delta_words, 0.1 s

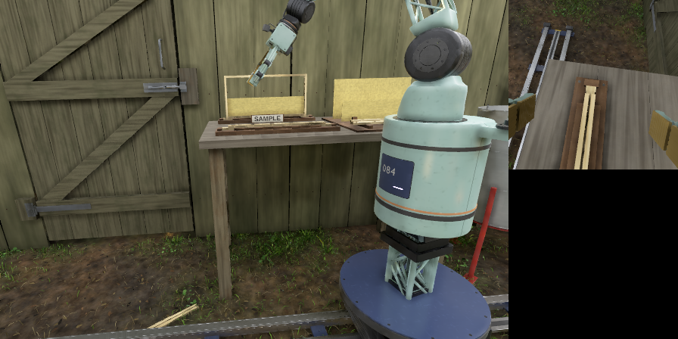R -8 -4 1219, -59 81 -5, -9 0 100, 151. Base. Camera 1007, -1 30 96, 100 3 0

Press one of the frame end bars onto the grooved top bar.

R right 0 B561486500
